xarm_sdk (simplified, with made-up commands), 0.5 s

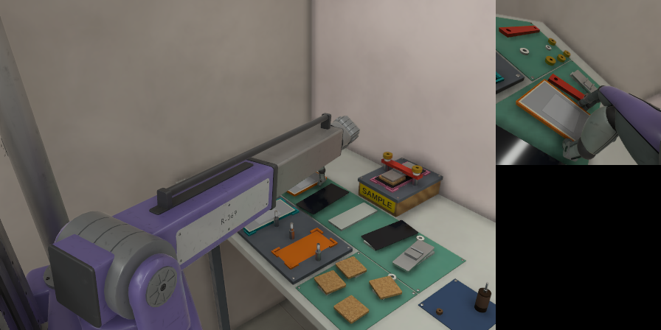R 642 560 16, -1 0 -100, -30 95 0, 64, tips 15 13 122, 24 92 122, 7 91 123, -8 30 71, -17 31 64. Base. Camera 96 -514 766, 26 83 -50, 94 -34 -7
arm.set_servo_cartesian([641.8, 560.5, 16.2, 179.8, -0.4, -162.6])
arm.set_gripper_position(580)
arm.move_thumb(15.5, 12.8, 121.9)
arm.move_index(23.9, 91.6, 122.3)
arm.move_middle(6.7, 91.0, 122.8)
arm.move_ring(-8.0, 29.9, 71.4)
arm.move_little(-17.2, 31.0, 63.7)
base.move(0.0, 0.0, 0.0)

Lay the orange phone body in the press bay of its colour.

arm.set_servo_cartesian([635.5, 545.3, 35.6, 180.0, -0.4, -162.6])
arm.set_gripper_position(437)
arm.move_thumb(16.2, 36.4, 117.0)
arm.move_index(22.5, 78.6, 123.3)
arm.move_middle(6.5, 76.3, 120.9)
arm.move_ring(-7.9, 29.9, 67.5)
arm.move_little(-16.2, 30.9, 62.2)
